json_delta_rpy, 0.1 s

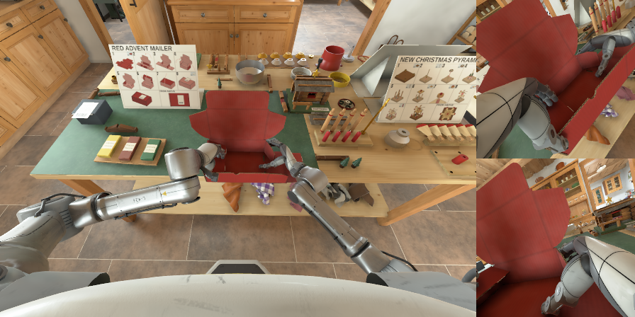R 599 -108 796, 29 84 -46, 95 -18 27, 94, tips 10 -3 134, 24 109 135, 6 107 135, -12 102 131. L 513 85 836, 10 -5 -99, -94 33 -11, 77, tips 11 -5 134, 25 -98 136, 6 -98 136, -11 -99 132. Base. Head 0 54. Camera 123 0 1429, 58 0 -81, 0 -100 0

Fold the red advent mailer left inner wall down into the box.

{"right": {"grip": 0.93}, "left": {"grip": 0.75, "thumb": {"thumb_x": 0.0, "thumb_y": 1.1, "thumb_z": -1.0}}}
